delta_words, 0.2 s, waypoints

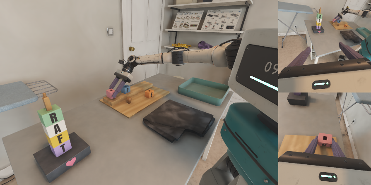R -171 390 773, -52 71 -47, -67 0 74, 53. L -18 203 -67, -27 50 82, 81 -33 47, 128. Base. Camera 1254, 1 44 90, 100 -2 0

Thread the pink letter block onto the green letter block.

R up 34 near 3 cw 1 close 14 L right 0 B500500500
